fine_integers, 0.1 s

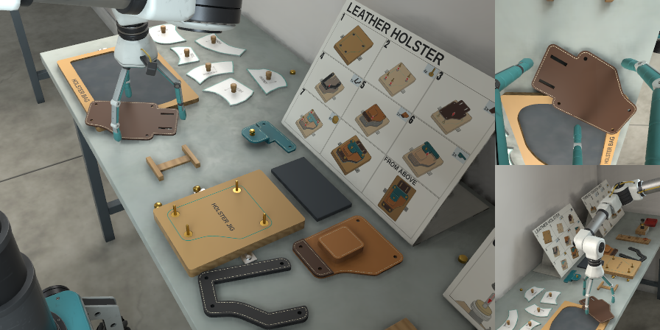R 393 185 29, 0 9 -100, -89 46 4, 159, tips 0 -86 200, 74 43 200, -74 43 200. Base. Camera 133 -782 704, 36 67 -64, 88 -47 0
39253,18539,2918,-16032,26439,1209,15878,0,-8622,19975,7421,4306,19976,-7389,4272,20006,0,0,0

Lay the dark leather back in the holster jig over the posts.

39356,18687,1440,-16021,26419,1190,15889,0,-8618,19979,7486,4256,19966,-7396,4287,20005,0,4,0
